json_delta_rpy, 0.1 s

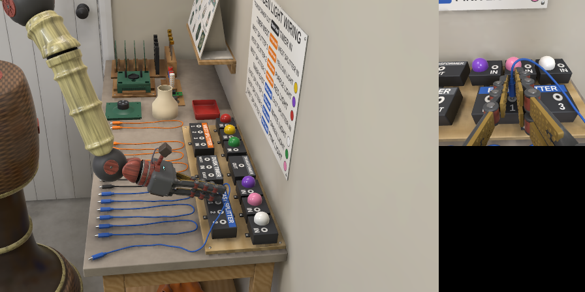R 614 -546 84, 92 -19 -33, -20 -98 2, 11. Base. Camera 233 -1509 831, 32 80 -51, 94 -34 5

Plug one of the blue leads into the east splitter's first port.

{"arm": {"position": {"x": -0.8, "y": 0.9, "z": -3.0}, "rotation": {"roll": 0.1, "pitch": 0.3, "yaw": 0.0}, "grip": 0.06}}
